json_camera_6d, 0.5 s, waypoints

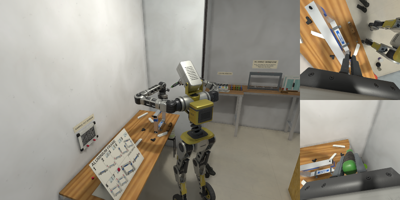R 286 -171 2038, -65 40 65, 44 -50 75, 28. L 132 47 1829, 6 92 39, 50 31 -81, 8. Base. Camera 1061, -6 -92 -39
{"right": {"position": [0.286, -0.171, 2.038], "rotation": [-0.621, -0.768, -0.155, 0.435, -0.502, 0.747], "gripper": 0.028}, "left": {"position": [0.132, 0.047, 1.829], "rotation": [0.862, -0.246, 0.443, 0.503, 0.310, -0.807], "gripper": 0.008}, "base": [0.000, 0.000, 0.000]}

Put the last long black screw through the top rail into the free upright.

{"right": {"position": [0.286, -0.171, 2.038], "rotation": [-0.621, -0.769, -0.155, 0.436, -0.503, 0.747], "gripper": 0.000}, "left": {"position": [0.058, 0.084, 1.794], "rotation": [0.792, -0.279, 0.543, 0.607, 0.272, -0.746], "gripper": 0.000}, "base": [0.000, 0.000, 0.000]}
